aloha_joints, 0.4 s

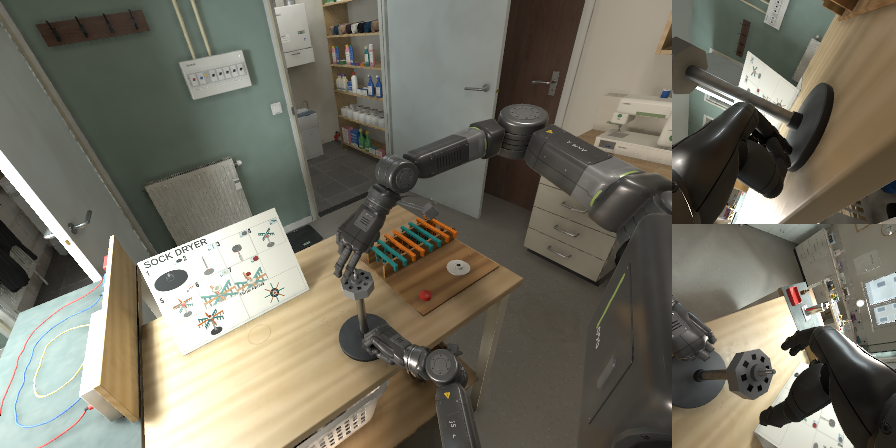R joints 106 41 -102 100 107 -44 -40, 501 -74 279, 36 0 -93, 3 100 1, 88, tips 15 -5 124, 24 98 126, 6 98 125, -10 41 64, -21 39 56. L joints 14 6 -58 95 -51 -59 45, 459 -29 20, 63 23 -74, -75 41 -52, 0, tips 21 -44 80, 17 -51 125, 6 -43 75, -10 -40 66, -22 -38 60. Torso joints 384. Base. Camera 168 351 758, 55 -62 -56, -81 -57 -15
[0.245, 0.104, -1.013, 1.651, -0.892, -1.027, 0.777, 0.00, 0.021, -0.044, 0.080, 0.017, -0.051, 0.125, 0.006, -0.043, 0.075, -0.010, -0.040, 0.066, -0.022, -0.038, 0.060, 1.844, 0.709, -1.786, 1.739, 1.865, -0.769, -0.703, 0.91, 0.015, -0.005, 0.124, 0.024, 0.098, 0.126, 0.006, 0.098, 0.125, -0.010, 0.041, 0.064, -0.021, 0.039, 0.056, 0.384, 0.000, 0.000, 0.000]

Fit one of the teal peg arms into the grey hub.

[0.243, 0.104, -1.013, 1.635, -0.884, -1.024, 0.780, 0.00, 0.021, -0.045, 0.080, 0.018, -0.048, 0.123, 0.006, -0.043, 0.076, -0.010, -0.040, 0.066, -0.022, -0.038, 0.060, 1.827, 0.773, -1.761, 1.712, 1.903, -0.803, -0.754, 0.74, 0.015, 0.006, 0.124, 0.024, 0.088, 0.126, 0.006, 0.088, 0.125, -0.010, 0.040, 0.065, -0.021, 0.039, 0.059, 0.384, 0.000, 0.000, 0.000]
